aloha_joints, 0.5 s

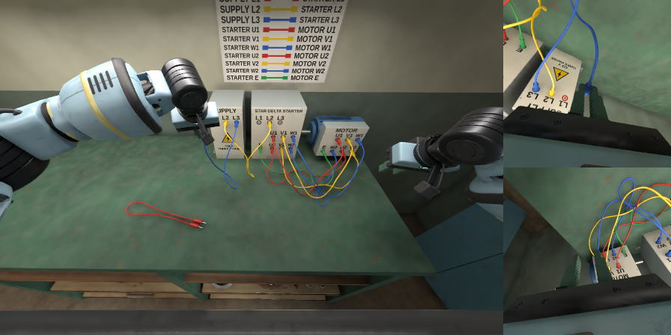R joints 64 63 -26 121 56 -97 50, 501 -389 1007, 48 -11 -87, 22 97 0, 26. L joints 115 29 -84 93 63 -90 77, 622 154 1043, 48 12 -87, -25 97 -1, 10. Torso joints 436. Base. Head 0 46. Camera 178 0 1348, 70 0 -72, 0 -100 0
[2.014, 0.513, -1.465, 1.618, 1.105, -1.568, 1.338, 0.09, 1.112, 1.099, -0.459, 2.120, 0.976, -1.696, 0.881, 0.24, 0.436, 0.000, 0.000, 0.000, 0.000, 0.801]

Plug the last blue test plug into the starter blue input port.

[2.015, 0.515, -1.464, 1.621, 1.106, -1.569, 1.340, 0.00, 1.112, 1.100, -0.459, 2.122, 0.977, -1.697, 0.883, 0.24, 0.436, 0.003, 0.000, -0.157, 0.000, 0.801]
